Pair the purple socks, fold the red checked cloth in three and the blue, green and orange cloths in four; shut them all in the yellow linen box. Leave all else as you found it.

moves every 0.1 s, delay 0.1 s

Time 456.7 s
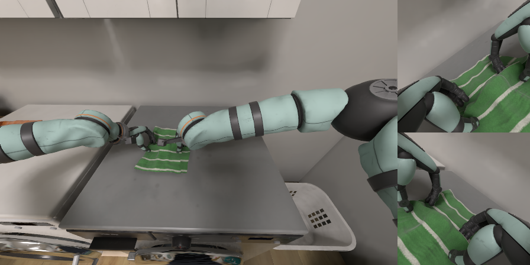C542 R483590333472596502488495599027t513521604i517561605m504561605e568526292 L457590334528596501486505401030t513479604i518437606m504436605e384538265 E500524

Rt499489501i500509501m499509501 Lt499512501i500493500m500494501
Rt499489501m500510501 Lt499512500m500493500
Rt499490500m500509501 Lt499512500m499493501
Rt499492499m500507500 Lt498510499m499494500
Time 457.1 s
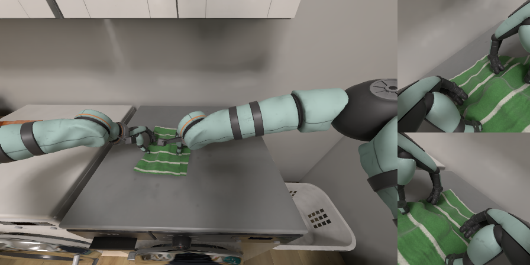C542 R483590333472596501488495599044t514512605i518569606m504568605e568526292 L457590334528596500486504401043t514487605i518430606m504432605e384538265 E500524

Rt498493499m500505500 Lt498509499
Rt498496500i500499500m500502500 Lt498505500i500501500m499498501
Rt499505500i500498499m500499500 Lt498500500
Rt500514500i500494499m500495500 Lt499490500i500505499m500502500
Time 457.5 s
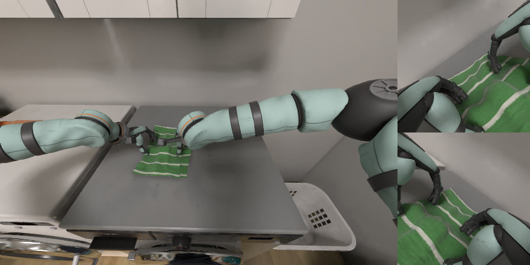C542 R484590333472596501488495599051t513507604i517569606m504572605e568526292 L457590334528596500486504401051t514494604i518430606m503429605e384538265 E500524

Rt500520498i500491499m500493500 Lt500483499i500508499m500505500
R500502500t500518497i500491499m500493499 Lt500481498i500510499m500506500
Rt500512498i500493499m500493499 L500502499t500483497i500509499m500507499
R501502499t500503500m500494500 Lt500492499m500507500
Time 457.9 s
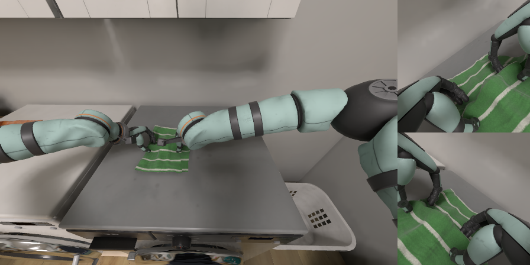C542 R483590333472596501488495599025t514525602i517560604m504566604e568526292 L457590334528596500486504401030t514478603i518439605m504433604e384538265 E500524

Rt499498501i500500501 L501502498t500499500i500502500
Ri500501501 Lt499503501
Rt499495501i500502501m499499501 Lt499505501i500497501m500501501
Rt499491501i500504500m499501501 L501502499t499509502i500495501m500499502
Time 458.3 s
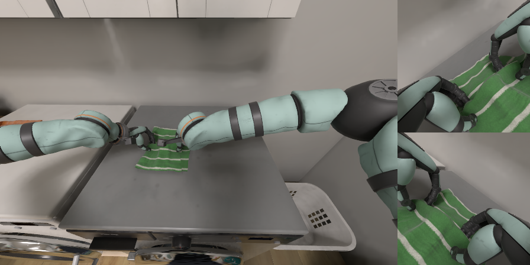C542 R483590333472596502488495599022t513525603i517559605m504562604e568526291 L457590334528596501486505401022t514475603i518442604m504438604e384538265 E500524

Rt499489501i500506500m499503501 Lt499511502i500493501m500497502
Rt500489501 Lt499510501m499497501
Rt499491501m500503501 Lt499510501m499496501
Rt499492501 Lt499509500
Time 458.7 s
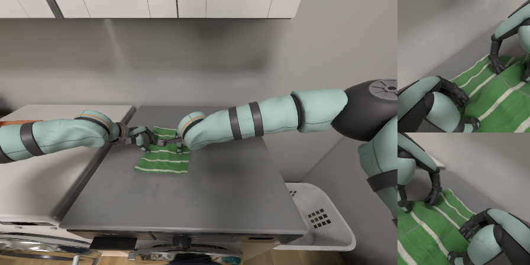C542 R483590333472596501488495599034t514517604i517564605m504563604e568526292 L457590334528596500486505401033t514482604i518436606m504437604e384538265 E500524

Rt499493501m500503502 Lt498508500m499496501
Rt499497500i500498500m500500501 Lt498505500i500501499m500498501
Rt499505500i500497500 Li500501500m500498502
Rt500513498i500493499m500498499 Lt499496500i500503500m500500501
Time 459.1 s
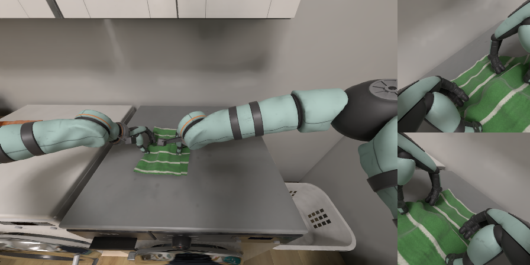C542 R483590333472596501488495599037t514514604i517564605m504564605e568526292 L457590334528596500486504401038t514487604i518436605m503436604e384538265 E500524

Rt500518496i500491498m500496499 Lt500488499i500507499m500502500
Rt500514497i500493499m500495499 Lt500482497i499511498m500504499
Rt499505499i500497500m499496500 Lm500505499
Rt499499501i500501501m499498501 Lt500493498i500504499
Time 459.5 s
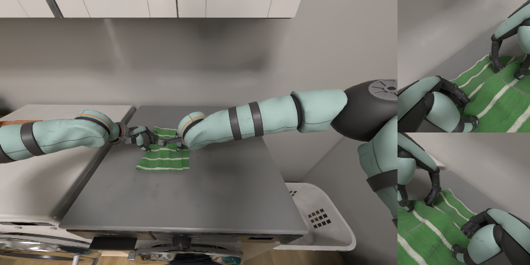C542 R483590333472596501488495599016t514530601i517555604m504561603e568526292 L457590334528596500486504401021t514475603i517444604m504438604e384538265 E500524

Rt499495502i500502501 Lt500500501m500503501
Rt499492502i500503501m500500502 Lt499503501i500499501
Rt499491502i500503501 Lt499504501i500498501
Rt500494501i500501500 L501503499t499507502i500496502m499499502
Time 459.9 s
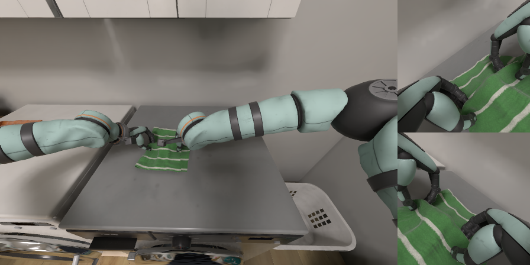C542 R483590333472596502488495599021t513525603i517558605m504560604e568526292 L457591334528596501486505401017t513473603i517446604m504441603e384538265 E500524

Rt500500501i500499500m500501501 Lt500503502i500498501m499498502
Rt500506499i500495499m500499500 Lt500497500i500501500m499499501
R501502499t500512497i500492498m499497499 Lt500494499i500505499m500500501
Rt501514496i500491498m499496499 Lt500494499i500505499m500501501
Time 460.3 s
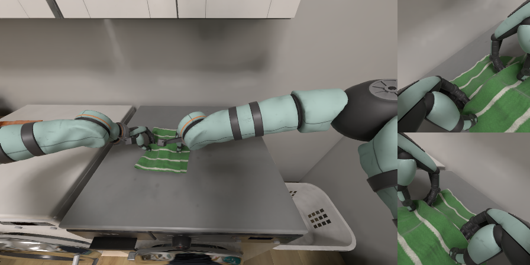C542 R483590333472596502488495599020t513525604i517556605m504560604e568526292 L457591334528596501486505401018t513474604i517444605m504441604e384538265 E500524

Rt501511497m500496500 Lt500492497i500506498m500503500
Ri500495499m500497500 Lt500491497i500506498m500503500
R501501499t500505498m500497500 Lt500491497i500506498m500504500
Rt500505498i500495499m500496500 Li500504499
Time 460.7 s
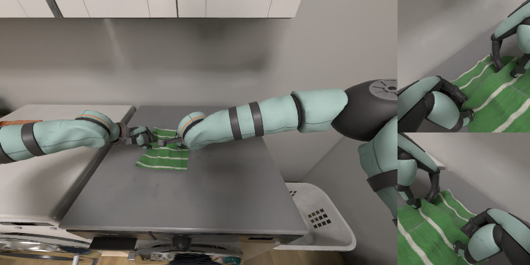C542 R483590333472596501488495599006t514535601i517550603m504557604e568526292 L458591334528596501486505401006t514466601i517451603m504443603e384538265 E500524

R501502499
Rt500506498 Lt501494498i500504499m499503501
Rm499496500 Li500505499
R501501499t500507498i500495498 Lt500493498
Lm500503500
R501502499t500507498 Lt500492497i499505498
Ri499494498 Li499506498m500504500
Rt500507497 L501504499
Rm500497500
Rt500507497 L500503498
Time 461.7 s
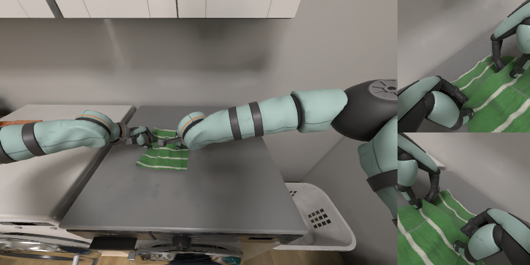C542 R483590333472596502488495599003t514536602i517549604m503554604e568526292 L458591334528596501486505401003t514465602i517452604m504446603e384538265 E500524

R501501499
Lt501492497
Rt500508497
Rm500497499
hold
Ri500493498
hold
Rm500497500
R501497500 L500499499499501501500
R501493500 L500495499
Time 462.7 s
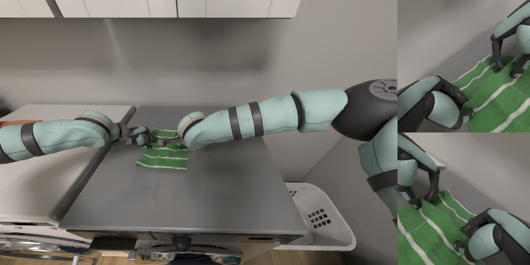C542 R483590333472596501488495599002t514536602i518549604m503553604e568526292 L458591334528596500486505401003t514465602i517451604m504447603e384538265 E500524

R501490499500501500500i500493498 L501491499500501500500t501491497i500507498
R501488498t500509497 L501488499500501500500m500502500
R501488498500501500500m500498500 L501488498m500502500
R501489499499501500500i499492497 L501489498500501500500i500508498m500502500
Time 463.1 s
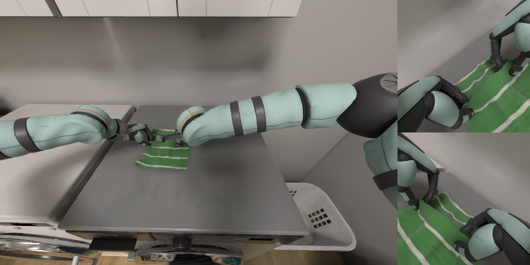C542 R484586332472596501489495599001t514536602i518549604m503551604e568524290 L458587333527596499484504401002t514464602i517452604m504449604e384536264 E500524

R501490500499501500500m500497499 L501489499t501490496i500508497
R501489499t501510496 L501488500499501500500m500502499
R502484498 L502484499i499508497
R503480498i500491497 L502479497500501500500
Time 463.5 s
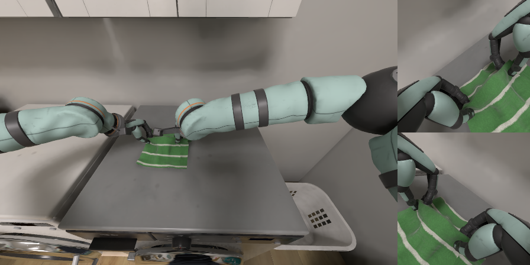C542 R484582332473596501490497599001t514536602i517549605m503551604e568521289 L458582333527596498483503402001t514465603i518452604m504450604e384535263 E500524

R503478497500501500500 L503477497m500502500
R503478497 L503478497
R503477497 L503478498
R503477498 L503477498t501489496
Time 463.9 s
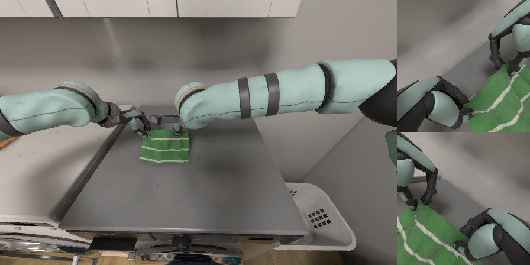C542 R484572332472596501491497600001t514536603i518549605m503551604e569516288 L458573333528596498482503402001t514465603i517452604m504450604e384531263 E500524

R503478498 L503478498
R503478497 L503478498i500509497m500502499
R503477497 L503477497
R503477497 L503477497500501501500t501489495
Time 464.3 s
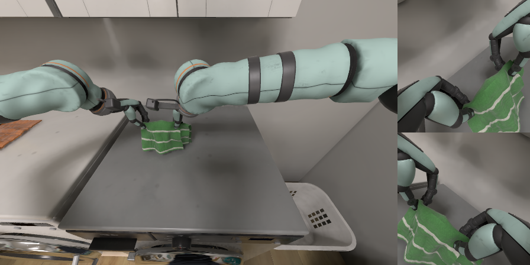C542 R485563331473596501491497600001t514536603i518549605m503551604e571512285 L459564332528596498482503402001t514465603i517452605m504451604e385528262 E500524

R505477495500501500500 L505476496
R508476494500502500500 L508476495500501500500
R509475493e506487491 L509475494500502500500
R509475493500501500500 L509475494
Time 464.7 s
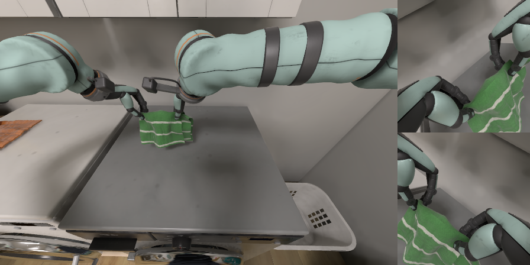C542 R488553329472596501493497600001t514536603i518549605m503551604e573507282 L462554331527596498480503402001t514465603i518452605m504451604e387524263 E500524

R509475492500502500500 L509475494500501500500
R509475492 L509475494500501500500
R509475493500501500500 L509475494500502500500
R509475493500501500500 L509475494
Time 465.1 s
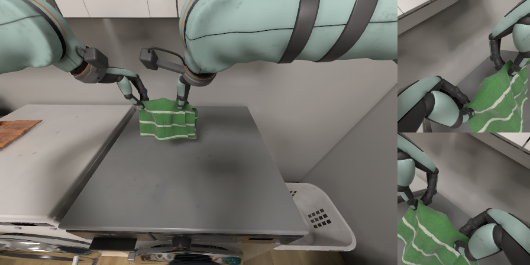C542 R491543326472596502495497600001t514536603i518549605m503551604e575501278 L465543329527596497479503402001t514465603i518452605m504451604e389520264 E500524

R509475493500502500500 L509475494501501500500e508488502
R508476493 L508477494501501500500
R505485495 L505485495500501500500
Lt500488495
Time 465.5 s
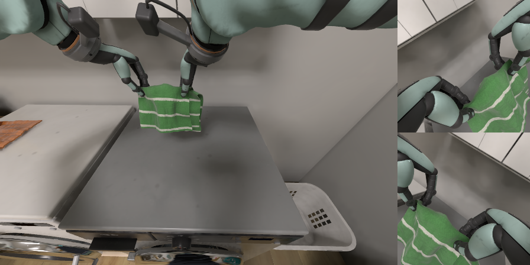C542 R494533324472596502497497600001t514536603i518549605m503551604e578497274 L468534327527596497477504403001t514465603i518452605m504451604e392516265 E500524

hold
hold
hold
hold
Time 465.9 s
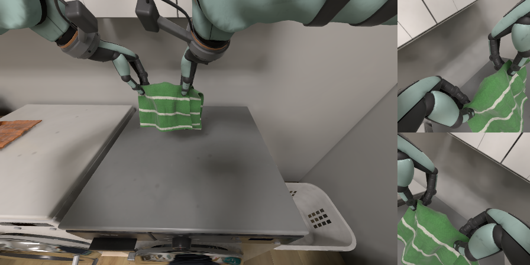C542 R494533324472596502497497600001t514536603i518549605m503551604e578497273 L468533326527596497476503403001t514465603i518452605m504451604e393515264 E500524

hold
hold
hold
hold
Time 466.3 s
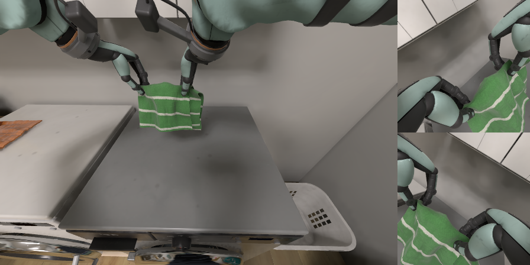C542 R494533324472596502497497600001t514536603i518549605m503551604e578497273 L468533326527596497476503403001t514465603i518452605m504451604e392515265 E500524

hold
hold
hold
hold
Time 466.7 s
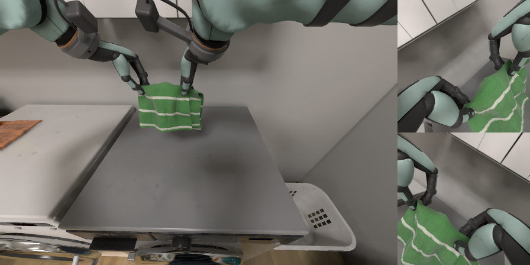C542 R494533324472596502497497600001t514536603i518549605m503551604e578497273 L468533326527596497476503403001t514465603i518452605m504451604e392515265 E500524

hold
hold
hold
hold
hold
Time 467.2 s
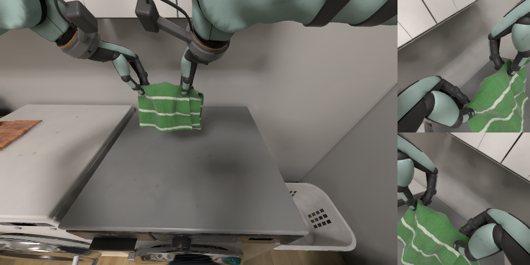C542 R494533324472596502497497600001t514536603i518549605m503551604e578497273 L468533326527596497476503403001t514465603i518452605m504451604e392515265 E500524

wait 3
B500502500
B500511500
B501523500
B501536499
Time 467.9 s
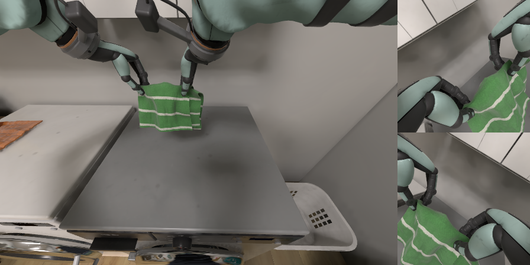C542 R494533324472596502497497600001t514536603i518549605m503551604e576497273 L468533326527596497476503403001t514465603i518452605m504451604e391515265 E500524

B501546499
B501554500
B502559500
B502562499
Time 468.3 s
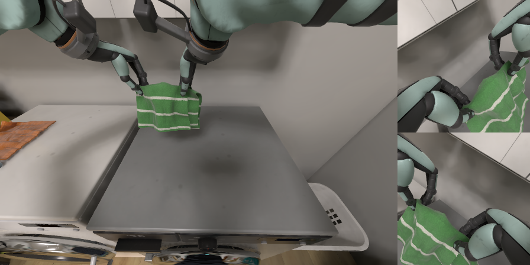C542 R494533324472596502496497600001t514536603i518549605m503551604e577497273 L468533326527596497476503403001t514465603i518452605m504451604e392515264 E500524

B501561499
B501558500
B501553500
B501544500
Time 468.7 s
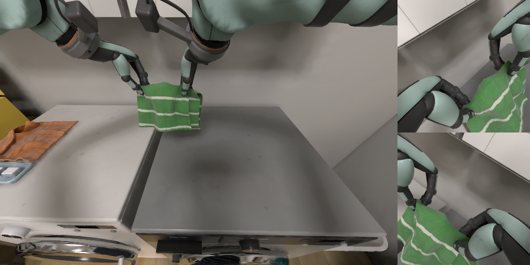C542 R494533324473596502497497600001t514536603i518549605m503551604e579497273 L468533326527596497476503403001t514465603i518452605m504451604e393515265 E500524

B501533499
B501521500
B500509500
B500505500
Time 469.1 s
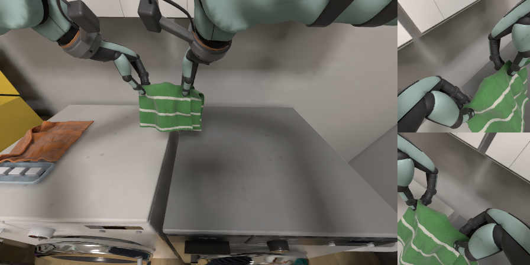C542 R495533324473596502497497600001t514536603i518549605m503551604e580497273 L469533326527596497476503403001t514465603i518452605m504451604e395515265 E500524

B500510500
B500518500
B500526500
B500534500
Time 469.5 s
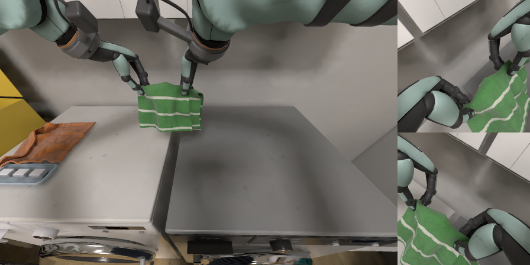C542 R494533324472596502497497600001t514536603i518549605m503551604e576497274 L468533326526596497476503403001t514465603i518452605m504451604e390515265 E500524

B500540500
B500546500
B500552500
B500557500
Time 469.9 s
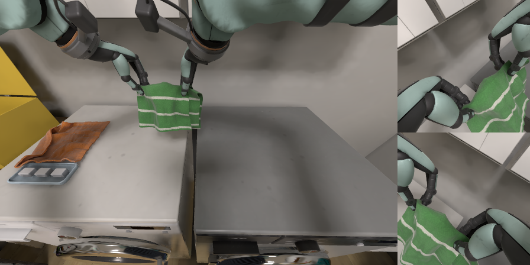C542 R494533324472596502497497600001t514536603i518549605m503551604e577497273 L468533326527596497476503403001t514465603i518452605m504451604e392515265 E500524

B500561500
B500565500
B500568500
B500569500
